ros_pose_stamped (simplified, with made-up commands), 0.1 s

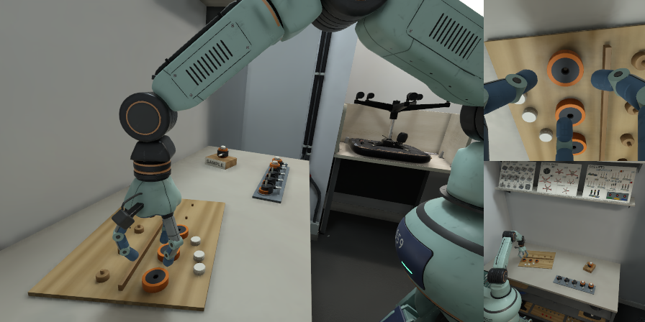R 575 195 88, -1 0 -100, 93 -37 -1, 59, tips 0 -37 147, 32 19 147, -32 19 147. Base. Camera 341 527 391, 23 -93 -29, -96 -26 9
pose: {position: {x: 0.5755, y: 0.1948, z: 0.0882}, orientation: {x: -0.829, y: -0.560, z: 0.004, w: 0.001}}
gripper: {position: 0.0585}
thumb: {thumb_x: 0.0000, thumb_y: -0.0375, thumb_z: 0.1468}
index: {index_x: 0.0321, index_y: 0.0186, index_z: 0.1467}
middle: {middle_x: -0.0322, middle_y: 0.0187, middle_z: 0.1466}
base: {forward: 0.0000, left: 0.0000, turn_left: 0.000}

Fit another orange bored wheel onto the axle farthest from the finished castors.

pose: {position: {x: 0.5755, y: 0.1948, z: 0.0812}, orientation: {x: -0.829, y: -0.560, z: 0.003, w: 0.002}}
gripper: {position: 0.0590}
thumb: {thumb_x: 0.0000, thumb_y: -0.0380, thumb_z: 0.1471}
index: {index_x: 0.0323, index_y: 0.0192, index_z: 0.1469}
middle: {middle_x: -0.0322, middle_y: 0.0190, middle_z: 0.1470}
